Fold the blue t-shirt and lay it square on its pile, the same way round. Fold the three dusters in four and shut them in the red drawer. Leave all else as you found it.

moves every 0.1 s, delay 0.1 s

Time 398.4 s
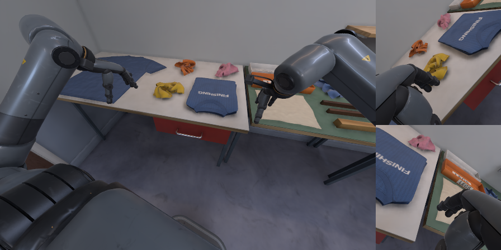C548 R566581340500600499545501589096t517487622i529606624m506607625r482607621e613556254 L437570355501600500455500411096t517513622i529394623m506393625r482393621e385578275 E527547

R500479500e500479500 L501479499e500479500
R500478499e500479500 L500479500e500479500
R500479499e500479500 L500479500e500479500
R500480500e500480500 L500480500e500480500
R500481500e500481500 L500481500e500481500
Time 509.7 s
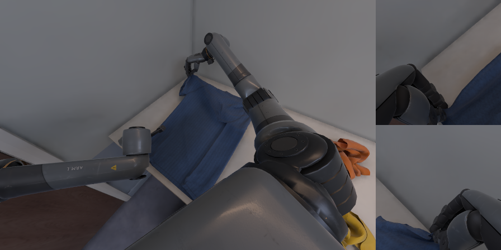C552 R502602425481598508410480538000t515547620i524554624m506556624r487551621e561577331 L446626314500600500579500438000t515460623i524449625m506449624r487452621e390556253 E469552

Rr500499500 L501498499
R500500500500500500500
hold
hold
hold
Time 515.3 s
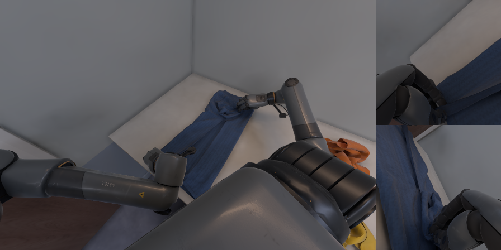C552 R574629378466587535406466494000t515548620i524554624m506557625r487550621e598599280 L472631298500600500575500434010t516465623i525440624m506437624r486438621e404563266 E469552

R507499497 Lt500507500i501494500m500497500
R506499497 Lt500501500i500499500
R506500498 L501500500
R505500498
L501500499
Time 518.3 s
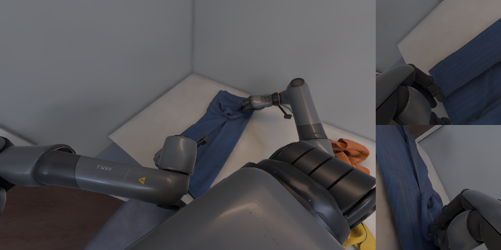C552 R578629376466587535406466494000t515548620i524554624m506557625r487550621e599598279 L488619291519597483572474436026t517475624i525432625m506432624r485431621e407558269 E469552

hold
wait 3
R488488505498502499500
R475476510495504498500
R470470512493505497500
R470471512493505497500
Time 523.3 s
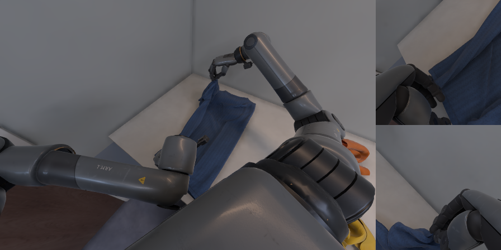C552 R534593395484598511410481539000t515548620i524554624m506557625r487550621e597578307 L488619291519597482572474436026t517475624i525432625m506432624r485431621e407558269 E469552

R522519483503496500500
R521519485502496500500
R520519485503496499500
R519520486504497500500
R518520486504498501500
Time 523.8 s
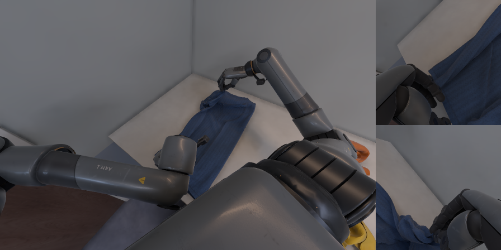C552 R546603387483597516407479531000t515548620i524554624m506557625r487550621e602585294 L488619291519597482572474436026t517475624i525432625m506432624r485431621e407558269 E469552

R517520486504498501500
R517521487505498501500
R516522487505498501500
R516523488504497501500
R515524488504497501500
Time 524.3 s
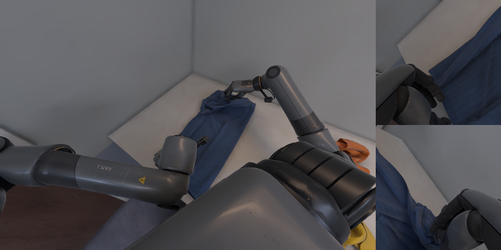C552 R555615380480595524407474526000t515548620i524554624m506557625r487550621e603592281 L488619291519597482572474436026t517475624i525432625m506432624r485431621e407558269 E469552

R515525489505498501500
R514526489505498501500
R512525490504498501500
R507516494503499501500
hold
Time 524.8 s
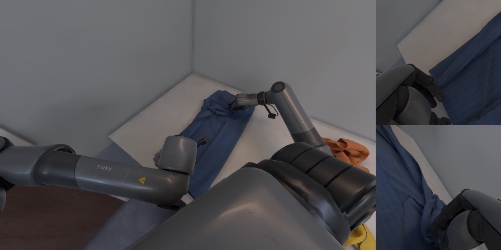C552 R562628374476592531407469519000t515548620i524554624m506557625r487550621e600599271 L488619291519597482572474436026t517475624i525432625m506432624r485431621e407558269 E469552

R500500500
hold
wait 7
R501498500
R503490502500499500500
R506481505500498500500
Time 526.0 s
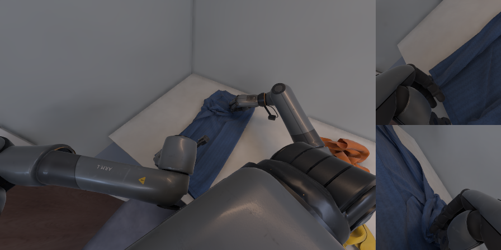C552 R562628375476592531407469519000t515548620i524554624m506557625r487550621e600599271 L488619291519597482572474436026t517475624i525432625m506432624r485431621e407558269 E469552

R508480506500498500500
R507484505500498500500
R507490504500497500500
R507494504500497500500
R506499504501498500500
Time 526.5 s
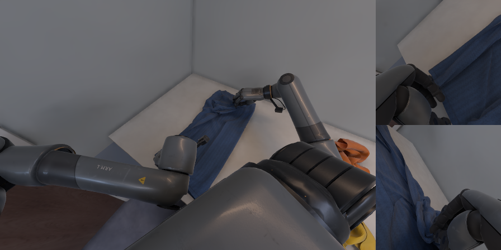C552 R566620377475592530406469515000t515548620i524554624m506557625r487550621e602596275 L488619291519597482572474436026t517475624i525432625m506432624r485431621e407558269 E469552

R505503503502498500500
R505508502502497500500
R506513502502497500500
R505518502502498499500e499502501
R504521502502498499500e498502500
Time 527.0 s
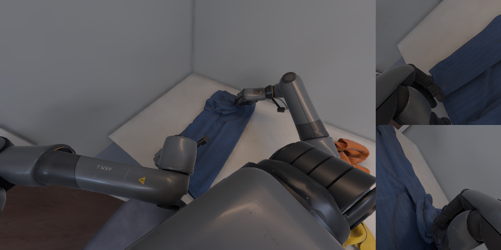C552 R569623379473591532405469509000t515548619i524553624m506557625r487550621e601596278 L488619291519597482572474436026t517475624i525432625m506432624r485431621e407558269 E469552

R503514501
hold
hold
hold
hold
hold
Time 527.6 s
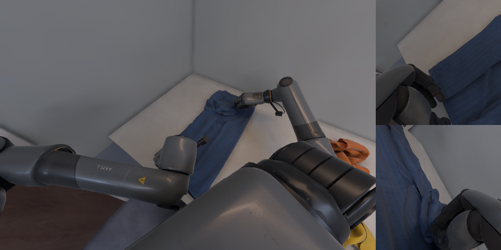C552 R570628379473591533405469508000t515548619i524554624m506557625r487550621e600597278 L488619291519597482572474436026t517475624i525432625m506432624r485431621e407558269 E469552

Rt506521489i499484492m500489495r500502500
Rt504504497i500496497m500498497r499508500
Rt502484503i501510500m500508499r499515500
Rt501476504i501514501m500511500r498517500
Rt503475504i501514501m500510501r499511500
Rt501487502i501508501m500505501
Rt500497500i500502500
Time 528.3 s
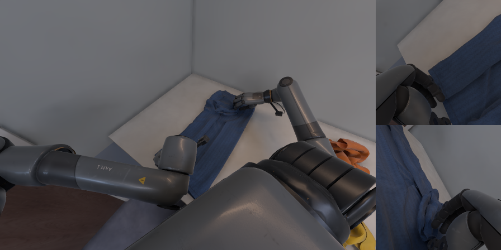C552 R570628379473591533405469508024t516527623i525567625m506568625r486568621e600597278 L488619291519597482572474436026t517475624i525432625m506432624r485431621e407558269 E469552

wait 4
R500499500
hold
R500499500
R501499499
R501498499
hold
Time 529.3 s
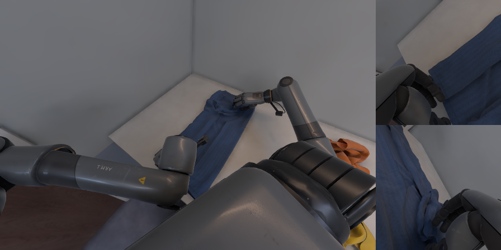C552 R571628379473591533405470508029t517524623i526569625m506569625r485569621e601596278 L488619291519597482572474436026t517475624i525432625m506432624r485431621e407558269 E469552

R501498500
R503498499498501499500
R507497498494502497500
R510495497492502495500
R511494497491502494500
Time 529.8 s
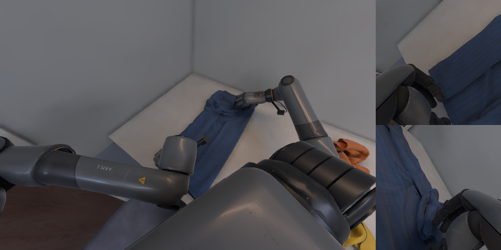C552 R572627379476592529405472510029t517524623i526569625m506569625r485569621e602595278 L488619291519597482572474436026t517475624i525432625m506432624r485431621e407558269 E469552

R508493498491504495500
R503492500492508496500
R500491501493511496500
R499490502493513496500
R499489504494513497500
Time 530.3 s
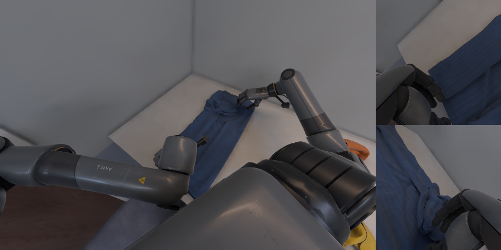C552 R576623378487598517405483525029t517524623i526569625m506569625r485569621e605590280 L488619291519597482572474436026t517475624i525432625m506432624r485431621e407558269 E469552

R498488504494512497500
R496487505494512497500
R494485507494512497500
R493484509494513497500
R491483511494513496500
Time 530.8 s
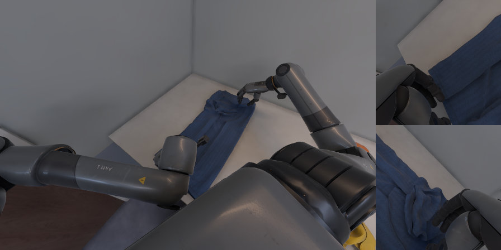C552 R575617380496600507413493548029t517524623i526569625m506569625r485569621e607585281 L488619291519597482572474436026t517475624i525432625m506432624r485431621e407558269 E469552

R492486509495509497500
R496493504497504499500
hold
hold
R488501495501507500500t500497501i500503500m500503500r500503500
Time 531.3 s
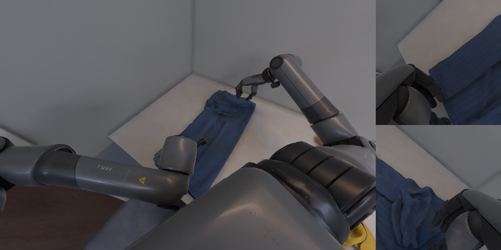C552 R572611383500600499420501560029t517524623i526569625m506569625r485569621e608581286 L488619290519597482572474436026t517475624i525432625m506432624r485431621e407558269 E469552

R475501490501514500500e504502486
R470501488500516500500t500498500
R472503489500516500500
R475505490500516500500
R477506491500516500500
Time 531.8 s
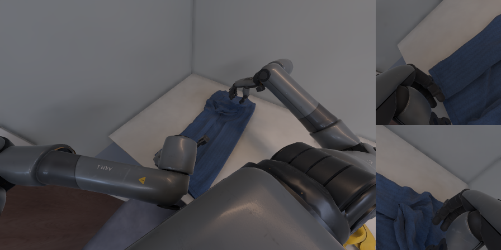C552 R561612379501600500435500576034t516522624i526572625m506572625r485572621e609582281 L488619291519597482572474436026t517475624i525432625m506432624r485431621e407558269 E469552

R478506493500516501500
R480506494500516501500
R482506495500516500500
R484507497500516500500
R486509498500514501500
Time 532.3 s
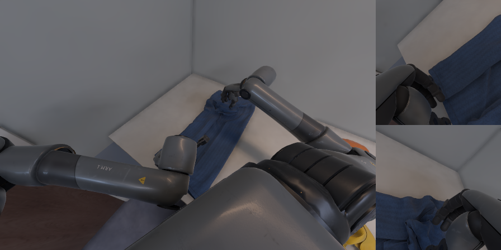C552 R550615375500600500460500592034t516521623i526572625m506572625r485572621e608585279 L488619291519597482572474436026t517475624i525432625m506432624r485431621e407558269 E469552

R487510499501513501500
R488512500500512500500
R489514500500511500500
R492515500500511500500
R494514500500511500500
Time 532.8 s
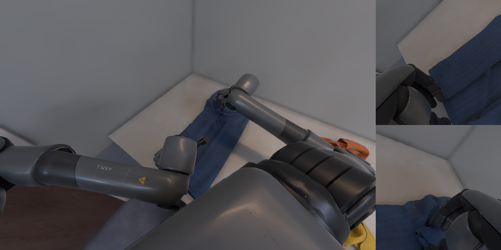C552 R543621375500600500484500599034t516521623i526572625m506572625r485572621e604589282 L488619291519597482572474436026t517475624i525432625m506432624r485431621e407558269 E469552

R497513500500507500500
R499512500
R500511500
R501510500
R500509500
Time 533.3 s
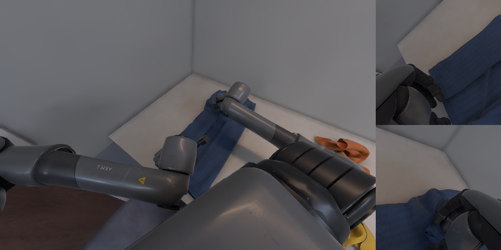C552 R541628375500600500494500600034t516521623i526572625m506572625r485572621e602593282 L488619291519597482572474436026t517475624i525432625m506432624r485431621e407558269 E469552

R500508499
R500505499
R500502500
hold
hold
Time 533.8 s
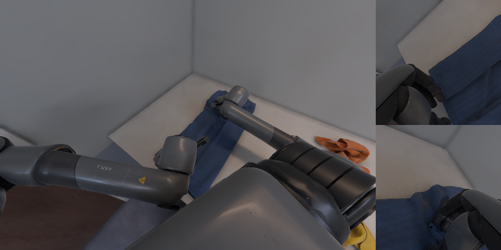C552 R541632375500600500494500600034t516521623i526572625m506572625r485572621e602594281 L488619291519597482572474436026t517475624i525432625m506432624r485431621e407558269 E469552

Rt500503500i500497500m500496500r500496500
Rt500505500i500495500m500494500r500495500
Rt500505500i500495500
Rt501507499i500496499m500498499r500495500
Rt502520495i499489497m500494498r501494500
Rt503528490i499484495m500491497
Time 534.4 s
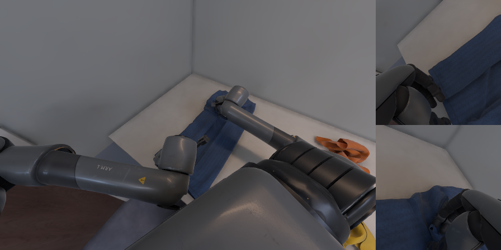C552 R541632375500600500494500600020t517529623i525566624m506566624r486565621e602594281 L488619291519597482572474436026t517475624i525432625m506432624r485431621e407558269 E469552

Rt503525489i499485495m500491497r500497500
Rt503520490i499487495m500491497r500496500
Rt503520490i499485495
Rt503520490i499484494m500493498r500497499
Rt504522489i499483493m500492497r500497499
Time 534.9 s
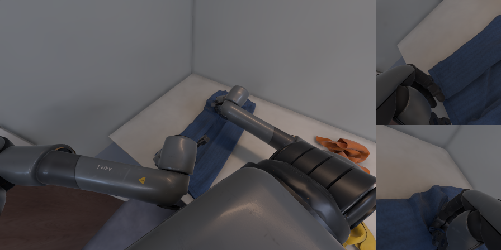C552 R541632375500600500494500600000t517545619i525559623m506558623r486558621e602594281 L488619291519597482572474436026t517475624i525432625m506432624r485431621e407558269 E469552

Ri499482493m500491497r500497500
Rt504523488i498481493m500491497r500497500
hold
Rt504524487i498480492m500490496r500498500
Rt504525487i498480491r500498500
Rm500489496r500498500
Ri498479491r500498500
Rt505526486
R501497499499498500500m500489495r500498500
R502490496497494499500t505527485i498478490m500488494
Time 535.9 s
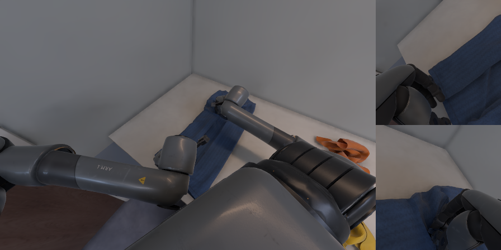C552 R541632375500600500494500600000t517545620i524558624m506557624r487553621e602594281 L488619291519597482572474436026t517475624i525432625m506432624r485431621e407558269 E469552

R502485493496490499500e510484502
R502486491496488499500
R503490491495488499500
R503494492495489499500
R504498492495489499500
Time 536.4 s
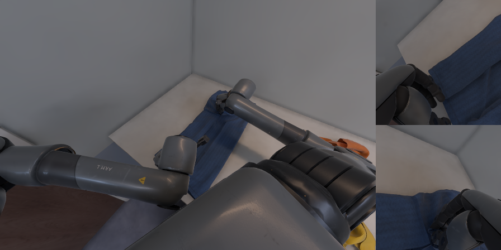C552 R543626371502600493477507597000t517545620i524557625m506557624r487551621e606587282 L488619291519597482572474436026t517475624i525432625m506432624r485431621e407558269 E469552

R504499491496488499500
R504499491496488498500
R503499491495489498500
R502500492495489498500
R502502493496488498500
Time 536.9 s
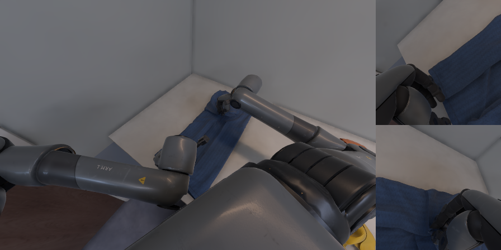C552 R545625366507599486457516589000t517545620i524557625m506557624r487551621e608583281 L488619291519597482572474436026t517475624i525432625m506432624r485431621e407558269 E469552

R502504494497488498500
R501506494497489498500
R501507494496489498500
R500509494496488497500
R500508496497490498500
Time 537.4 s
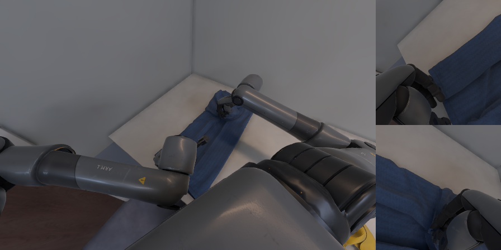C552 R546628362515597481438524575000t517545620i524557625m506557624r487551621e609579283 L488619291519597482572474436026t517475624i525432625m506432624r485431621e407558269 E469552

R500504498499495499500
hold
hold
hold
hold
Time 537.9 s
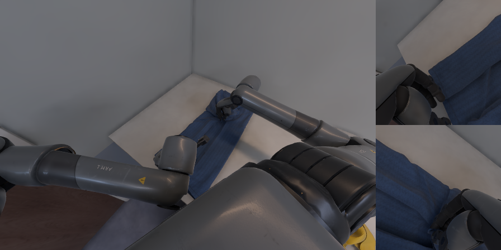C552 R546630361518597481434526570000t517545620i524557625m506557624r487551621e609579284 L488619291519597482572474436026t517475624i525432625m506432624r485431621e407558269 E469552

R499500502
R499500504
R499500504
R499500503
Rt503516492i499486494m500494497r500504500
Rt501495500i500501498m500505499r499512500
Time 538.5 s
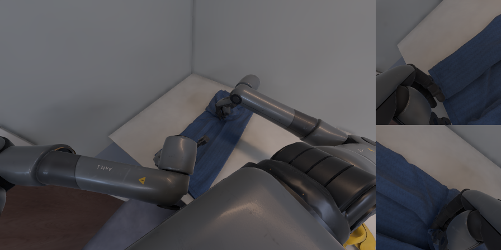C552 R546630363518597481434526570000t517545620i524557625m506557624r487551621e609579285 L488619291519597482572474436026t517475624i525432625m506432624r485431621e407558269 E469552

Rt500480503i501511500m500512500r499514500
Rt500477503i501513500m500513500
Rt500482503i501511501r499509500
Rt500493501i500504500m500503500
Rt500499500
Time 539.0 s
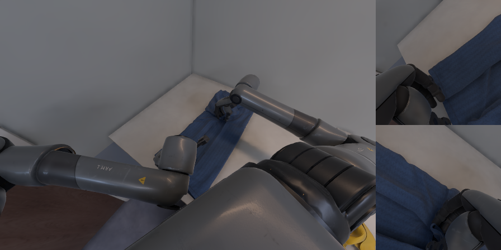C552 R546630363518597481434526570031t517523623i526570624m506570624r486568621e609579285 L488619291519597482572474436026t517475624i525432625m506432624r485431621e407558269 E469552

Rt500501500
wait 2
R499499500
hold
R500499500
hold
R500499500
R500499500
R500498500
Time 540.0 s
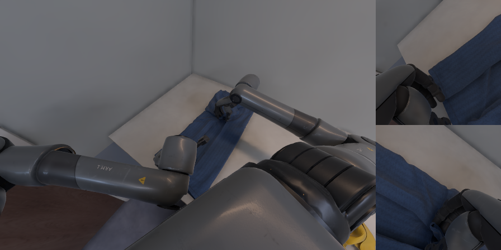C552 R546629363518597481434526570031t517523624i526570624m506570624r485570621e609579285 L488619291519597482572474436026t517475624i525432625m506432624r485431621e407558269 E469552

R500496500
R503487500502499502500
R506477500505498505500
R510470501506498506500
R513468501506498505500
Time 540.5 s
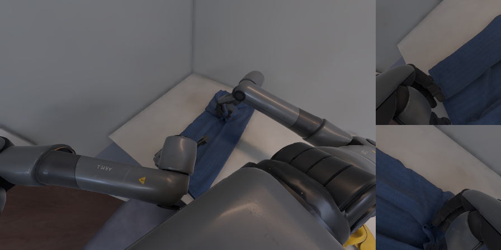C552 R547622363514598486431519570031t517523624i526570624m506570624r485570621e610579281 L488619290519597482572474436026t517475624i525432625m506432624r485431621e407558269 E469552

R516474503504500504500
R519481505503502503500
R522486507502503502500
R525487507502503502500
R529488508503503502500
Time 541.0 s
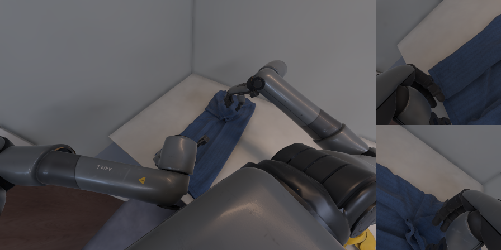C552 R556611366507599493431510572031t517523624i526570624m506570624r485570621e611580276 L488619291519597482572474436026t517475624i525432625m506432624r485431621e407558269 E469552

R532490509503503503500e502500492
R536492511503504503500
R539493512502504502500
R542495513502503502500
R541497513503503502500
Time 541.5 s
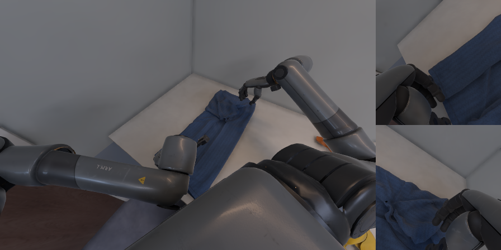C552 R574606372502600497436503577031t517523624i526570624m506570624r485570621e611581273 L488619291519597482572474436026t517475624i525432625m506432624r485431621e407558269 E469552

R526499509
R509499503
hold
hold
hold
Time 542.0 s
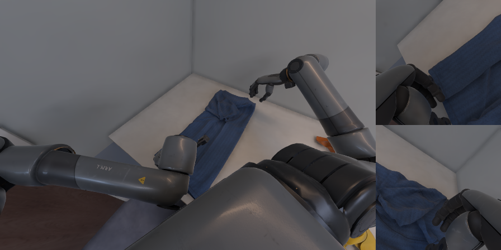C552 R585605375500600500438500578031t517523624i526570624m506570624r485570621e611581273 L488619291519597482572474436026t517475624i525432625m506432624r485431621e407558269 E469552

hold
R500498500 L500498500
R500492500e500491500 L500492500e500492500
R500484500e500483499 L500484499e500483500
R500478499e500478500 L500478499e500478500
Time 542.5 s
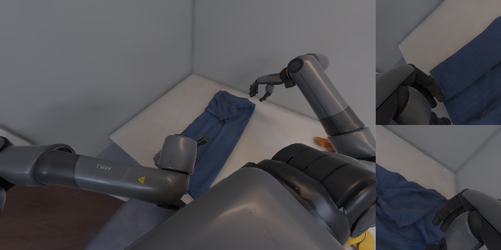C552 R585605375500600500438500578031t517523624i526570624m506570624r485570621e611582273 L488618290519597482572474436026t517475624i525432625m506432624r485431621e407559269 E469552

R500474499e501477501 L500474499e499477500
R499476500e501478501 L500476500e499478500
R500479500e500480501 L500478501e500480500
R500479500e500481500 L500479501e500480500
R500480500e500481500 L500481500e500481500
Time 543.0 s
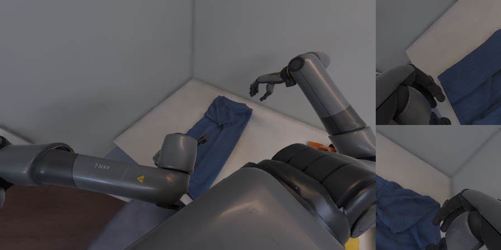C552 R585603375500600500438500578031t517523624i526570624m506570624r485570621e611581274 L488617291519597482572474436026t517475624i525432625m506432624r485431621e407557269 E469552

R500482500e500481500 L500482499e500481500
R500482500e500481500 L500482499e500481500
R500485500e499482499 L500485500e500483500
R500492500e499488498 Le500488499
hold
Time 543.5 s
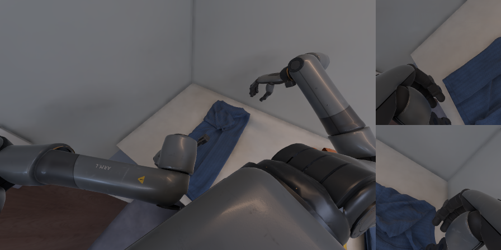C552 R585604376500600500438500578031t517523624i526570624m506570624r485570621e611582274 L488618291519597482572474436026t517475624i525432625m506432624r485431621e407559269 E469552

hold
L500499500
hold
hold
B500500496
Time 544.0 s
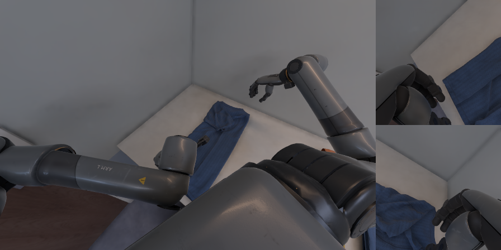C552 R585605375500600500438500578031t517523624i526570624m506570624r485570621e611581273 L488619290519597482572474436026t517475624i525432625m506432624r485431621e407558269 E469552

B501500488
B501500476
R501500499 B502500464
B502500454
R502500499 B502500446
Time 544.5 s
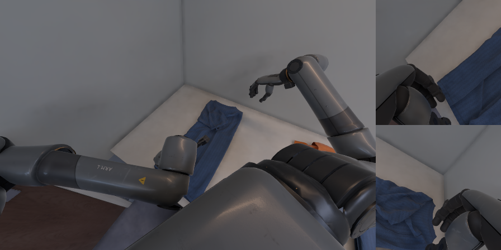C552 R585605375500600500438500578031t517523624i526570624m506570624r485570621e610581275 L488619290519597482572474436026t517475624i525432625m506432624r485431621e407558267 E469552

B503500440
B503500434
R500500500 B504500428
L501500500 B504500423
R501500499 B504500420
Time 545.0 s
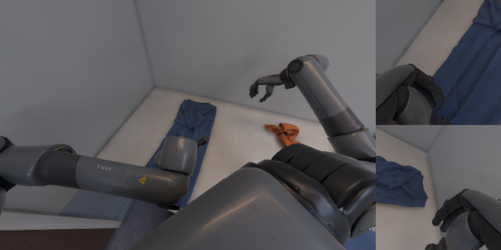C552 R586605375500600500438500578031t517523624i526570624m506570624r485570621e610581276 L488619290519597482572474436026t517475624i525432625m506432624r485431621e406558266 E469552

B503500418
B504500419
B504500420
B504500424
B503500428
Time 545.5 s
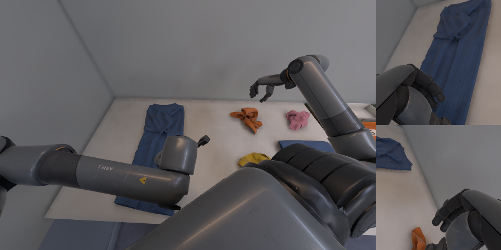C552 R586605375500600500438500578031t517523624i526570624m506570624r485570621e611582273 L488619290519597482572474436026t517475624i525432625m506432624r485431621e408558269 E469552

B503500434
R500499500 B503500441
R499499500 B503500450
B502500459
L498500500 B502500469
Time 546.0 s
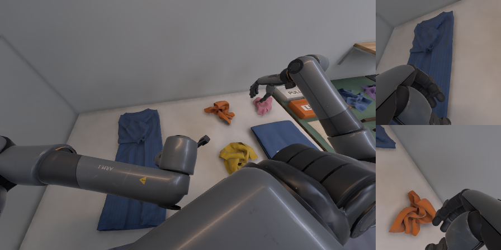C552 R585605375500600500438500578031t517523624i526570624m506570624r485570621e610582274 L488619290519597482572474436026t517475624i525432625m506432624r485431621e407558268 E469552

R499499500 B501500479
B500500489
R498500500 B505500494
R498500500 B518500490
B534499480
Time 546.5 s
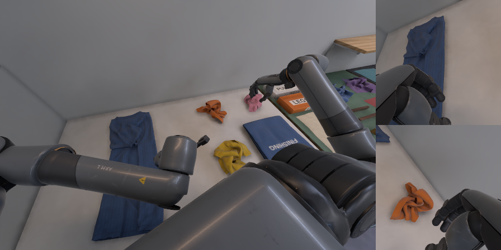C552 R585605376500600500438500578031t517523624i526570624m506570624r485570621e610582274 L488619291519597483572474436026t517475624i525432625m506432624r485431621e407558270 E469552

R498502505 B546499471
B550498469
B546499473
B535499479
R501498496 B518500490
